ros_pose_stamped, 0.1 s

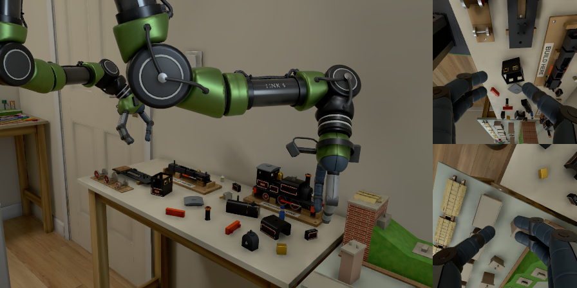R 427 -443 168, 0 0 -100, 77 64 0, 25, tips 0 -22 145, 12 20 147, -12 20 147. L 393 249 168, 0 -41 -91, 100 0 0, 46, tips 0 32 146, 12 -31 147, -12 -31 147. Base. Camera -138 -777 452, 63 74 -25, 77 -64 4
right_pose: {position: {x: 0.4268, y: -0.4432, z: 0.1682}, orientation: {x: -0.423, y: -0.906, z: -0.001, w: 0.001}}
right_gripper: {position: 0.0249}
right_thumb: {thumb_x: 0.0000, thumb_y: -0.0216, thumb_z: 0.1454}
right_index: {index_x: 0.0115, index_y: 0.0204, index_z: 0.1467}
right_middle: {middle_x: -0.0115, middle_y: 0.0204, middle_z: 0.1467}
left_pose: {position: {x: 0.3925, y: 0.2491, z: 0.1685}, orientation: {x: 0.691, y: 0.692, z: -0.147, w: 0.148}}
left_gripper: {position: 0.0460}
left_thumb: {thumb_x: 0.0000, thumb_y: 0.0320, thumb_z: 0.1457}
left_index: {index_x: 0.0115, index_y: -0.0312, index_z: 0.1465}
left_middle: {middle_x: -0.0115, middle_y: -0.0311, middle_z: 0.1465}
base: {forward: 0.0000, left: 0.0000, turn_left: 0.000}

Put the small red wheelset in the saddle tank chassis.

right_pose: {position: {x: 0.4268, y: -0.4430, z: 0.1680}, orientation: {x: -0.423, y: -0.906, z: -0.001, w: 0.001}}
right_gripper: {position: 0.0252}
right_thumb: {thumb_x: 0.0000, thumb_y: -0.0219, thumb_z: 0.1455}
right_index: {index_x: 0.0115, index_y: 0.0207, index_z: 0.1468}
right_middle: {middle_x: -0.0115, middle_y: 0.0207, middle_z: 0.1468}
left_pose: {position: {x: 0.3929, y: 0.2492, z: 0.1684}, orientation: {x: 0.690, y: 0.692, z: -0.147, w: 0.148}}
left_gripper: {position: 0.0466}
left_thumb: {thumb_x: 0.0000, thumb_y: 0.0323, thumb_z: 0.1457}
left_index: {index_x: 0.0115, index_y: -0.0315, index_z: 0.1466}
left_middle: {middle_x: -0.0115, middle_y: -0.0315, middle_z: 0.1466}
base: {forward: 0.0048, left: -0.0336, turn_left: 0.097}
